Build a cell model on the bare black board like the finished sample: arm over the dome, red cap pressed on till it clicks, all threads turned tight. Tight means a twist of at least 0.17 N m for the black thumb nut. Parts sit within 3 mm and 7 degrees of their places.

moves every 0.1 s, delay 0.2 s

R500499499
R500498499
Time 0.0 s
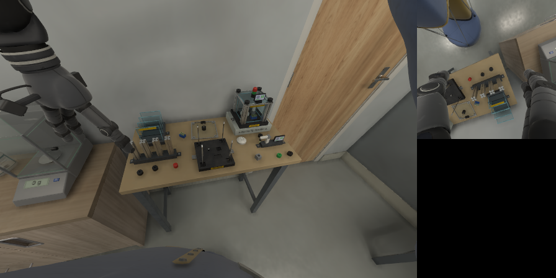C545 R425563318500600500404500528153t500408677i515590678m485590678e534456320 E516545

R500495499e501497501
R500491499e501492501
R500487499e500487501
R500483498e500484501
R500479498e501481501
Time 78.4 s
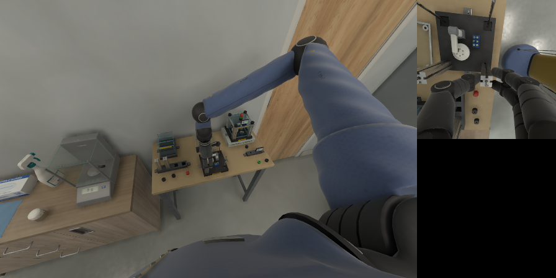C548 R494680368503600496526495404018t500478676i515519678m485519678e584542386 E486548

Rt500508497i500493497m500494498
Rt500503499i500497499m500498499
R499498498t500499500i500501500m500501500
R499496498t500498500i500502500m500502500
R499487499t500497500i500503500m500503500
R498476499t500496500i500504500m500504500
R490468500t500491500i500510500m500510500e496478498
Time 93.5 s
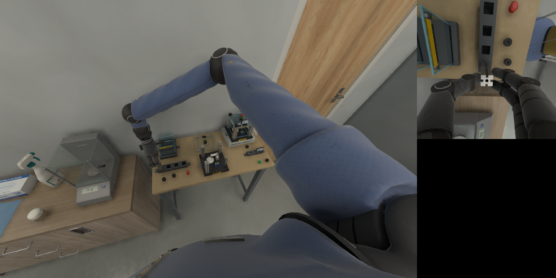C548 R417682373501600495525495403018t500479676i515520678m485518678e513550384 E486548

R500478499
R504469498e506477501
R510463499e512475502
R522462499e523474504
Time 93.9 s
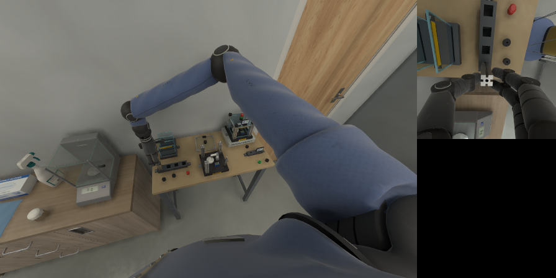C548 R417677373501600495525495403018t500479676i515520678m485518678e516544385 E486548

R535466500e535478506
R543469500
R546472500
R547474500
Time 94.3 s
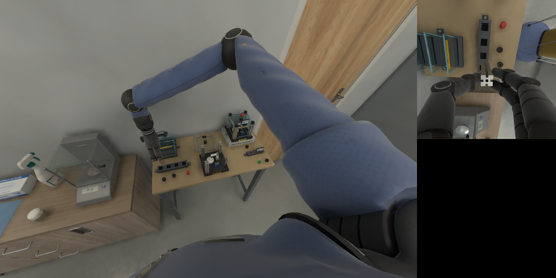C548 R429662373501600496525496403018t500479676i515520678m485518678e530534387 E486548

R548476500
R548478499e546483499
R549479500
R550480500
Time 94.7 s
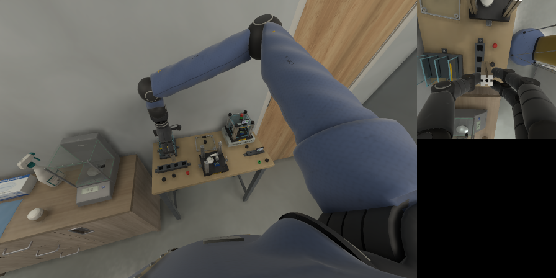C548 R449652374500600496525496403018t500479676i515520678m485518678e551526388 E486548

R550481500
R550482500e551488492
R550483500e551489490
R551485500e552492488
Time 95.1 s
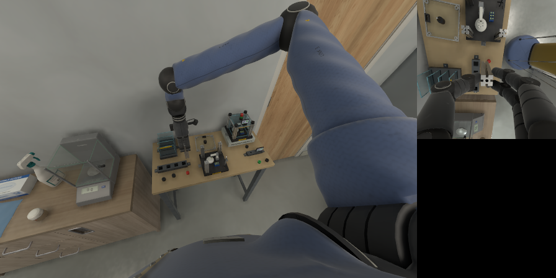C548 R470644374500600496525496403018t500479676i515520678m485518678e573520385 E486548

R551486500e549481483
R552487499e546474479
R551488499499501499500e548483479
R552492500e552496479
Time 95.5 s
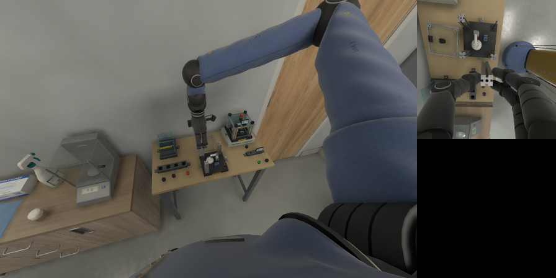C548 R491638374500600496525496403018t500479676i515520678m485518678e594512378 E486548

R552496500e552505479
R549504500e548509480
R542511500e539512483
R526517499e524514491
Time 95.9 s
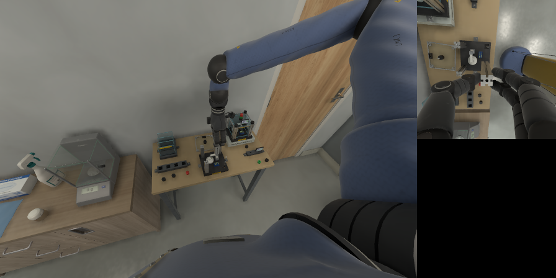C548 R514636375501600495524495403018t500479676i515520678m485518678e615512369 E486548

R510517499
R501511499
hold
R499498498
